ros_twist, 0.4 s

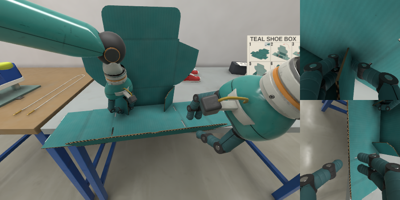R 384 -111 879, 53 25 -81, 81 15 57, 25, tips 0 -22 145, 12 21 146, -12 21 146. L 548 104 800, 27 4 -96, -63 76 -15, 0, tips 0 8 143, 12 -8 145, -12 -5 145. Base. Head 0 32. Camera 196 1 1060, 85 0 -52, 0 -100 0

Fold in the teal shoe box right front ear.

right_twist: {linear: {x: 0.047, y: 0.016, z: -0.078}, angular: {x: 0.00, y: 0.00, z: -0.04}}
right_gripper: {position: 0.022}
right_thumb: {thumb_x: 0.000, thumb_y: 0.008, thumb_z: 0.000}
right_index: {index_x: 0.000, index_y: -0.009, index_z: 0.000}
right_middle: {middle_x: 0.000, middle_y: -0.011, middle_z: -0.002}
left_twist: {linear: {x: 0.000, y: 0.000, z: 0.000}, angular: {x: 0.00, y: 0.00, z: 0.00}}
left_gripper: {position: 0.000}
left_thumb: {thumb_x: 0.000, thumb_y: 0.000, thumb_z: 0.000}
left_index: {index_x: 0.000, index_y: 0.000, index_z: 0.000}
left_middle: {middle_x: 0.000, middle_y: 0.000, middle_z: 0.000}
cmd_vel: {linear: {x: 0.000, y: 0.000}, angular: {z: 0.000}}
head: {pan: 0.00, tilt: 0.00}
